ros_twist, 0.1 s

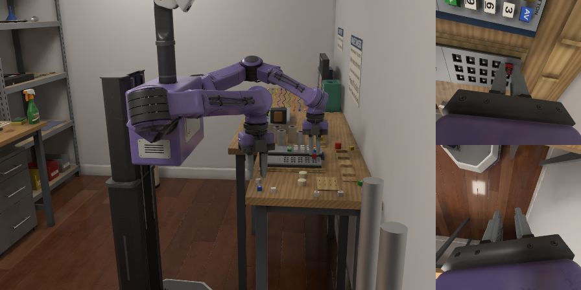R 380 -246 142, 0 0 -100, 92 38 0, 28. L 548 248 58, 0 0 -100, 100 2 0, 15. Base. Camera 524 -1441 589, -20 94 -29, 98 20 -3

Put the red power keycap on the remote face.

right_twist: {linear: {x: 0.000, y: 0.000, z: 0.000}, angular: {x: 0.00, y: 0.00, z: 0.00}}
right_gripper: {position: 0.028}
left_twist: {linear: {x: 0.000, y: -0.001, z: -0.012}, angular: {x: 0.00, y: 0.00, z: 0.00}}
left_gripper: {position: 0.000}
cmd_vel: {linear: {x: 0.000, y: 0.000}, angular: {z: 0.00}}
